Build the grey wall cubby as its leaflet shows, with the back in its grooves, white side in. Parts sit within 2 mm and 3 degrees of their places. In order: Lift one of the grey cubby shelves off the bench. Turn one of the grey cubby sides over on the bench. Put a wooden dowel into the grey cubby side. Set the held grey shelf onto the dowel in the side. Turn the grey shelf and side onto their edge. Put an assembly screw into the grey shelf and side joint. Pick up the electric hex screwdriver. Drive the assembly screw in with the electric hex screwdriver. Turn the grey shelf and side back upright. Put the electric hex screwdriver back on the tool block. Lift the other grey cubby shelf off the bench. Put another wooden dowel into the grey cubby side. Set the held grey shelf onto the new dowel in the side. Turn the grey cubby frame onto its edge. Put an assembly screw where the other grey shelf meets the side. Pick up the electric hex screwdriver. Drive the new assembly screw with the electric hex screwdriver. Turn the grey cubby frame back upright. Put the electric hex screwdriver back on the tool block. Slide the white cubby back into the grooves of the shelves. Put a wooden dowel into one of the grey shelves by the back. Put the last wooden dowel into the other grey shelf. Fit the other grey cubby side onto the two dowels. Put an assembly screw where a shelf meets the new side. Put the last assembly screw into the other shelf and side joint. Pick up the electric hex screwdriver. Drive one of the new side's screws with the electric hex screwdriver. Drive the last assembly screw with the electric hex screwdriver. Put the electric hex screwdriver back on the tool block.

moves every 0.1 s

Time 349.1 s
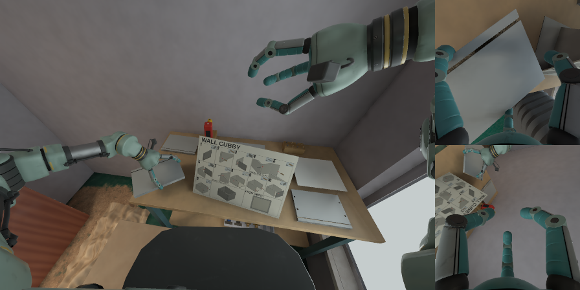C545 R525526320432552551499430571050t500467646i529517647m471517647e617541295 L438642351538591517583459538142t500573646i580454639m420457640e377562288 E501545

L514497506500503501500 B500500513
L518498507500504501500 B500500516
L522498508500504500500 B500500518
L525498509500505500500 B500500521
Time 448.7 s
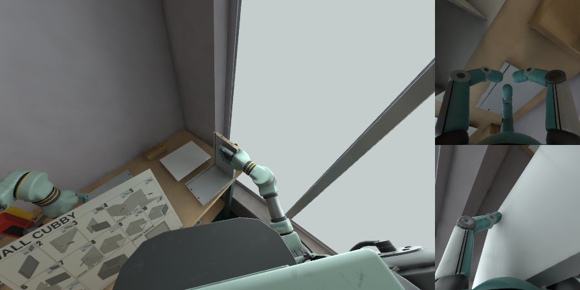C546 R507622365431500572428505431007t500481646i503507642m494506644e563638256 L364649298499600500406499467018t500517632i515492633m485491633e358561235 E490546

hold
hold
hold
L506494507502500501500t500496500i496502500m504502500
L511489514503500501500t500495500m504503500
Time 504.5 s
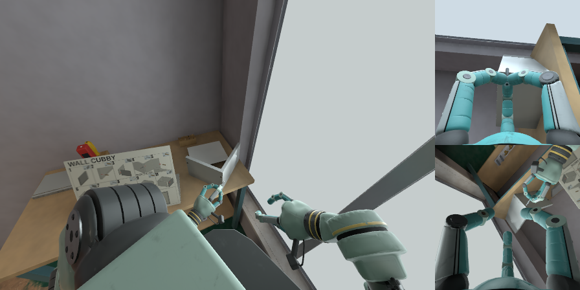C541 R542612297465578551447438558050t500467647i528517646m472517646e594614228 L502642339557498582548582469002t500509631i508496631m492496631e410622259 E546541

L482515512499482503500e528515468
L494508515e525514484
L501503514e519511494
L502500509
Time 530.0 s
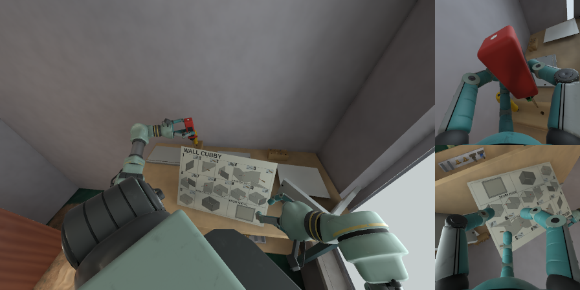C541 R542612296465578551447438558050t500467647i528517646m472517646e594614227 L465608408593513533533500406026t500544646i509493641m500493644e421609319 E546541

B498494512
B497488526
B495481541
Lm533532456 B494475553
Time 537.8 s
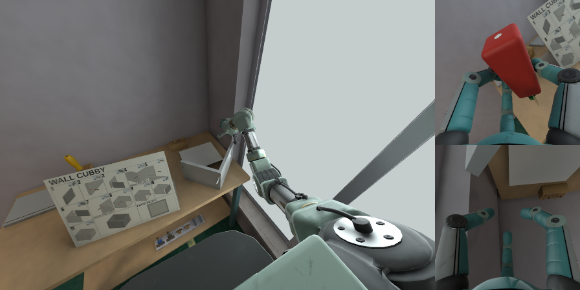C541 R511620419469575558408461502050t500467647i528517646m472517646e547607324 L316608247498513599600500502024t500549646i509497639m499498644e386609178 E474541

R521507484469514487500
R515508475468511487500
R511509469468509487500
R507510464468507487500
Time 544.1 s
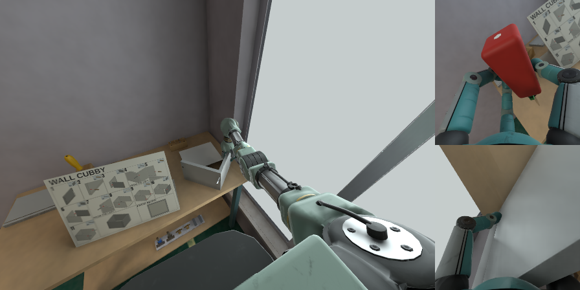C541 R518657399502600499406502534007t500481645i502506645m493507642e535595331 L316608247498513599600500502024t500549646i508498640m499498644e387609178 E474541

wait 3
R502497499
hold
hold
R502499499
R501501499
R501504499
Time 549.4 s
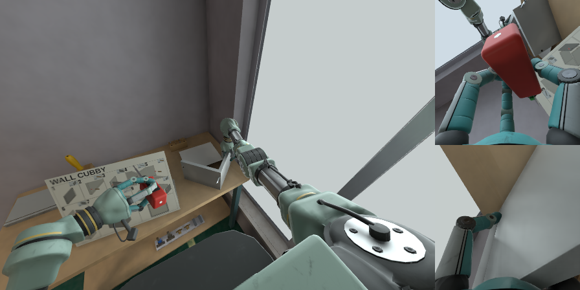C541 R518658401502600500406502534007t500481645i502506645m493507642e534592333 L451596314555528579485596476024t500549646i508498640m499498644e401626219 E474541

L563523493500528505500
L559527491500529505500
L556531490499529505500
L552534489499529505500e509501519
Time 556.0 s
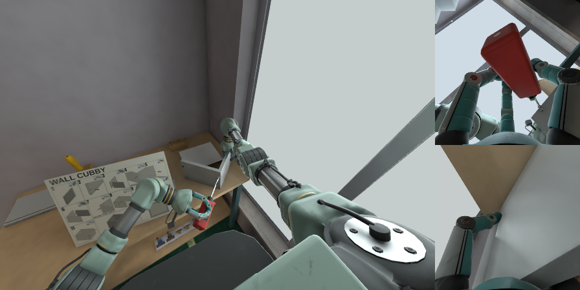C541 R518658401501600500406501534007t500481645i502506645m493507642e534592333 L492640313586551491450586514024t500549646i508497640m499498644e416620254 E474541

L501498504
hold
hold
L501498504
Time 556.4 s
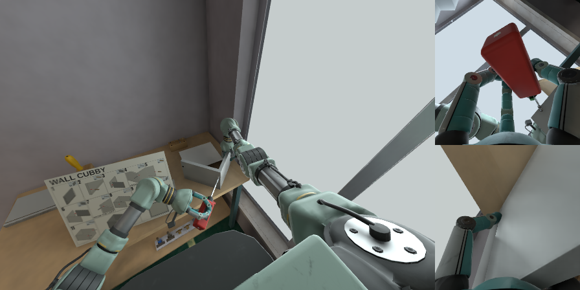C541 R518658401501600500406501534007t500481645i502506645m493507642e534592333 L492640313586551491450586514024t500549646i508497640m499498644e416620254 E474541

hold
hold
L501498504
hold
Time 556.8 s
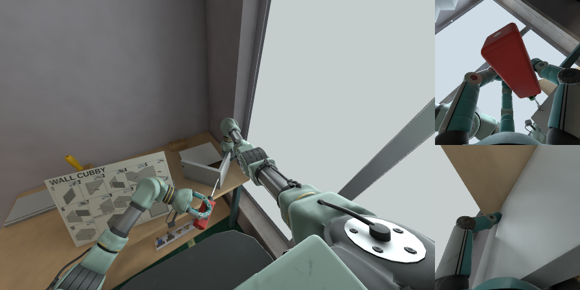C541 R518658401501600500406501534007t500481645i502506645m493507642e534592333 L492641313586551491450586514024t500549646i508497640m499498644e416620254 E474541

L502498504
hold
L502498504
L501498505
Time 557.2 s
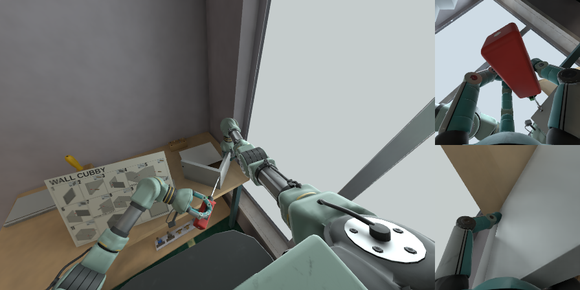C541 R518658401501600500406501534007t500481645i502506645m493507642e534592333 L493641313586551491450586514024t500549646i508497640m499498644e416620254 E474541

Lm529527464
L501498505
hold
hold
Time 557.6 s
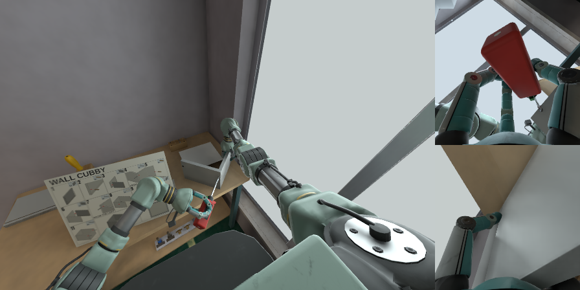C541 R518658401501600500406501534007t500481645i502506645m493507642e534592333 L493641314586551491451586514024t500549646i508497640m499498644e416620255 E474541

hold
hold
hold
hold
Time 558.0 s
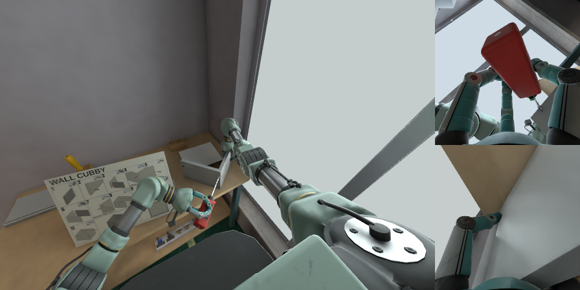C541 R518658401501600500406501534007t500481645i502506645m493507642e534592333 L493641314586551491451586514024t500549646i508497640m499498644e416620255 E474541

L501498503
L501498504
hold
hold
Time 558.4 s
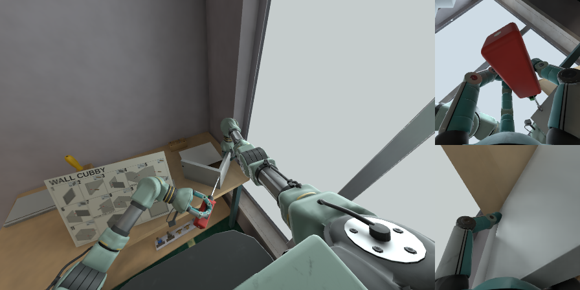C541 R518658401501600500406501534007t500481645i502506645m493507642e534592333 L493641314586551491451586514024t500549646i508497640m499498644e416619255 E474541

L501498504
hold
Lt500445472m528527465
L502498504
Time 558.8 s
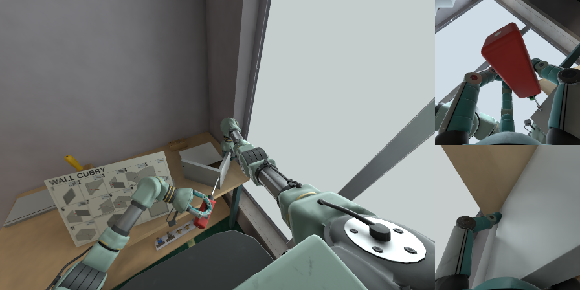C541 R518658401501600500406501534007t500481645i502506645m493507642e534592333 L493641314586551491451586514024t500549646i508498640m499498644e417619255 E474541

hold
hold
L501498505
hold
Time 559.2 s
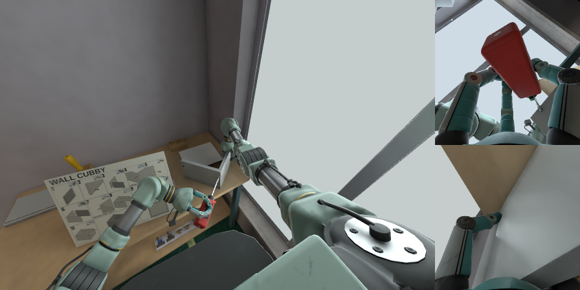C541 R518658401501600500406501534007t500481645i502506645m493507642e534592333 L493641314586551491451586513024t500549646i508498640m499498644e417619255 E474541

L501498505
hold
hold
L502498505
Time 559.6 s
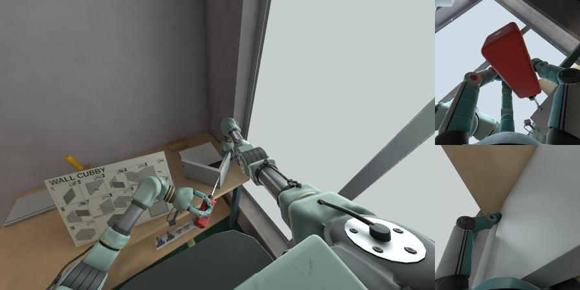C541 R518658401501600500406501534007t500481645i502506645m493507642e534592333 L493641315586551491451586513024t500549646i508498640m499498644e417619255 E474541

hold
hold
L501497505
L501497505
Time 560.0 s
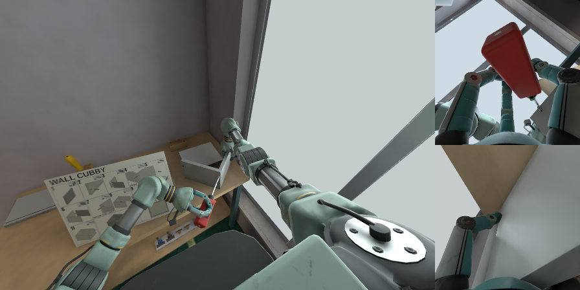C541 R518658401501600500406501534007t500481645i502506645m493507642e534592333 L493641315586550491451586513024t500549646i508498640m499498644e417619256 E474541

hold
L502498505
L502498505
hold
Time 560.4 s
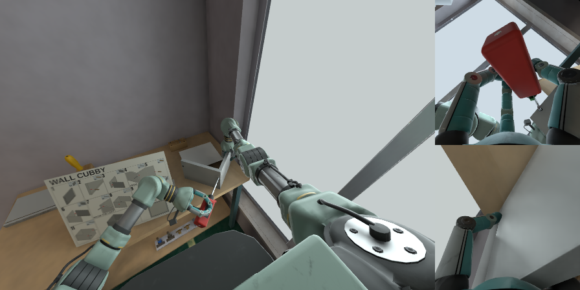C541 R518658401501600500406501534007t500481645i502506645m493507642e534592333 L493641315586550491451586513024t500549646i508498640m499498644e417619256 E474541

hold
L501498505
L501498505
hold
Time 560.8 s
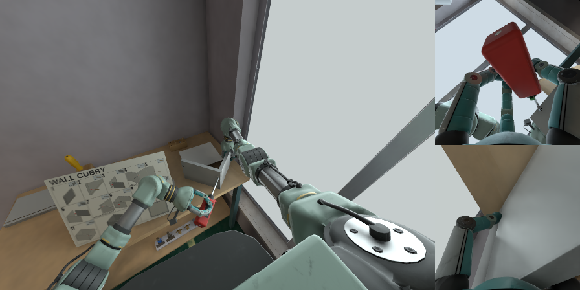C541 R518658401501600500406501534007t500482645i502507645m493507642e534592333 L493641315586550491451586513024t500549646i508498640m499498644e417619256 E474541

L501498505
hold
L502498505
hold
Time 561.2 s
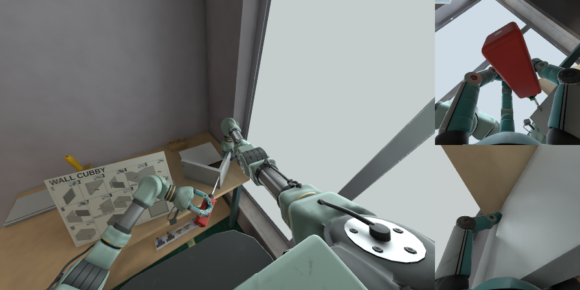C541 R518658401500600500406500534007t500482645i502507645m493507642e534592333 L493641316586550491451586513024t500549646i508498640m499498644e418619256 E474541

L501497505
L501497505
hold
L501498505
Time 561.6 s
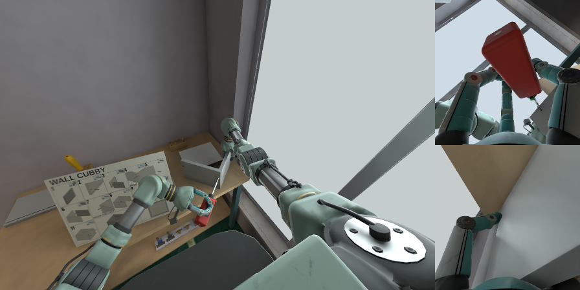C541 R518658401500600500406500534007t500482645i502507645m493507642e535592333 L493641316586550491451586513024t500549646i508498640m499498644e418619257 E474541

hold
hold
hold
Lt500445473m534523457
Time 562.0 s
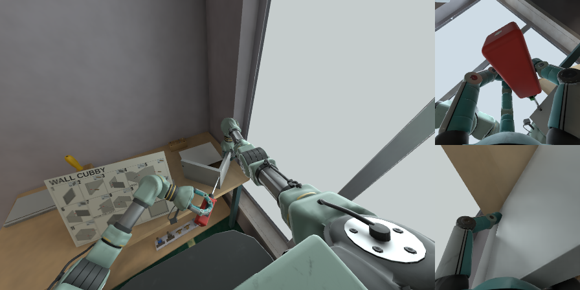C541 R518658401500600500406500534007t500482645i502507645m493507642e535592333 L493641316586550491451586513024t500549646i508498640m499498644e418619257 E474541

hold
Lt500445475m538524445
Lt500446475
hold
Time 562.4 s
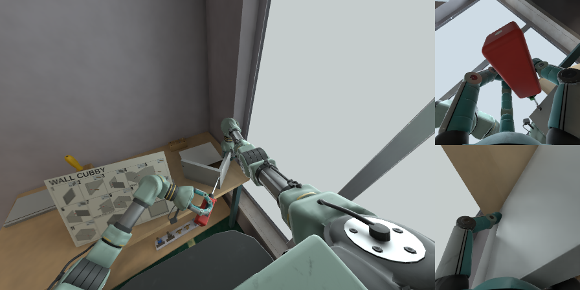C541 R518658401500600500406500534007t500481645i502507645m493507642e535592333 L493641317586550491451586513024t500549646i509498640m500498643e418619257 E474541

hold
hold
hold
hold
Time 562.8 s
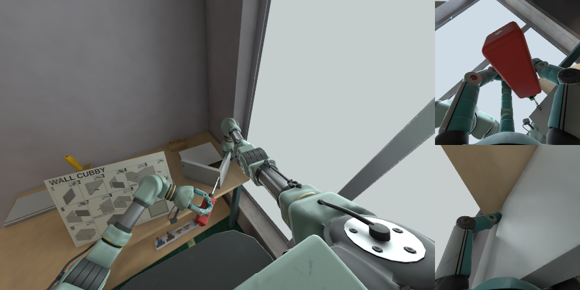C541 R518658401500600500406500534007t500481645i502507645m493507642e535592333 L493641317586550491451586513024t500549646i509498640m500498643e418619257 E474541

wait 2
R500512493
R500512493499500498500
hold
R499512493499500497500
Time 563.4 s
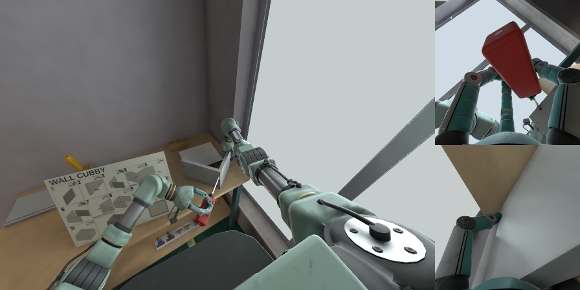C541 R518658401501600500406501534007t500482645i502507645m493507642e534592333 L493641317586550491451586513024t500549646i509498640m500498643e418619257 E474541

hold
hold
hold
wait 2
R500512493499500499500
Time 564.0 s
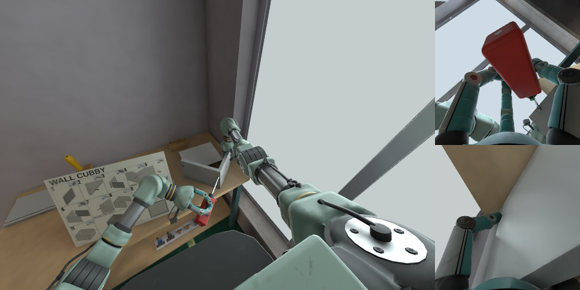C541 R517658401502600500406502534007t500481645i502507645m493507642e534591333 L493641317586551491451586513024t500549646i509498640m500498643e418619257 E474541

L501497502
hold
R500512492 L501497503
hold
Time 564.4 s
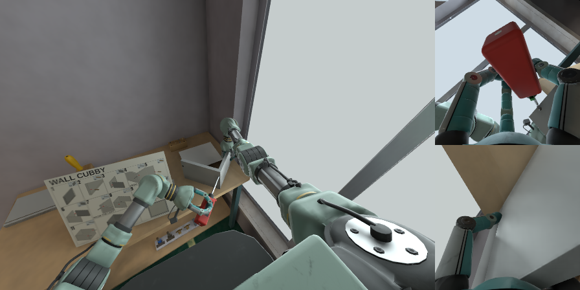C541 R517658401502600500406502534007t500481645i502506645m493507642e534591333 L493641317586551491451586513024t500549646i509498640m500498643e418619257 E474541

hold
hold
L502497504
hold
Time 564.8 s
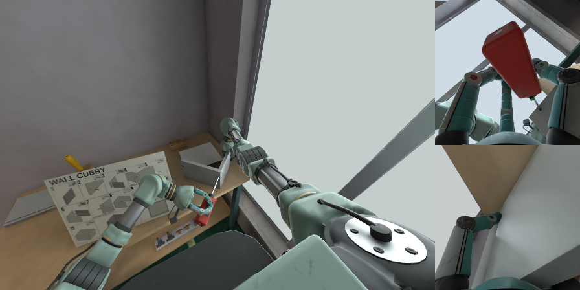C541 R518658401502600500406502534007t500481645i502507645m493507642e534591333 L493641317586550491451586513024t500549646i509498640m500498643e418619257 E474541

hold
Lm537524446
L501497505
hold
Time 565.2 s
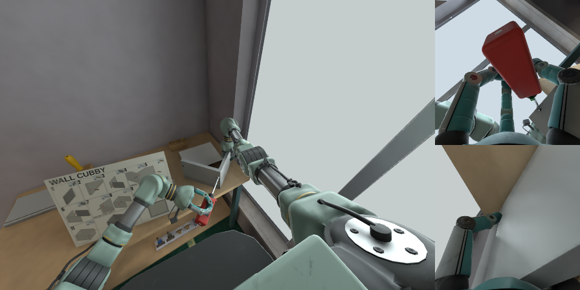C541 R518658401502600500406502534007t500482645i502507645m493507642e534591333 L494641317586550491451586512024t500549646i509498640m501498643e418619257 E474541

hold
L501497505
R499512491
L502497505
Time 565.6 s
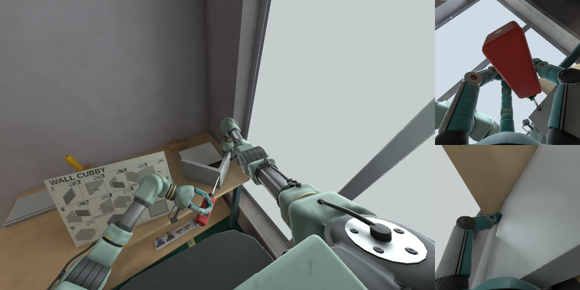C541 R518658401502600500406502534007t500482645i502507645m493507642e534591333 L494641317586550490451586512024t500549646i509498640m501498643e418618257 E474541

hold
L502497505
hold
L501496506
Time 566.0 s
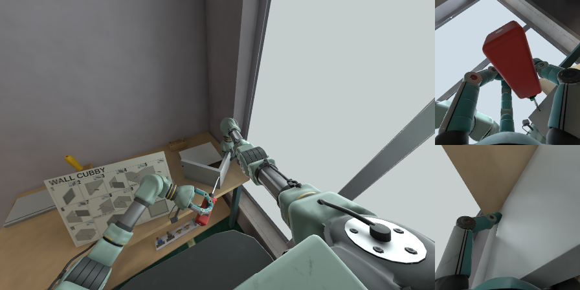C541 R518658401501600500406501534007t500482645i502507645m493507642e534591333 L494641317586550490451586512025t500549646i509498640m501498643e419618257 E474541

hold
L501496506
Lm537524447
hold
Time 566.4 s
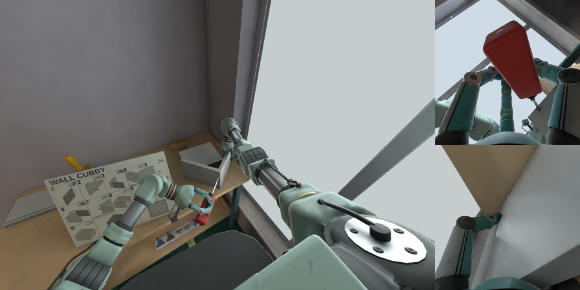C541 R518658401501600500406501534007t500482645i502507645m493507642e534591333 L494641318586550490451587512025t500549646i509498640m501498643e419618258 E474541

R499512490 L502496505
L502496505
L502496505
hold
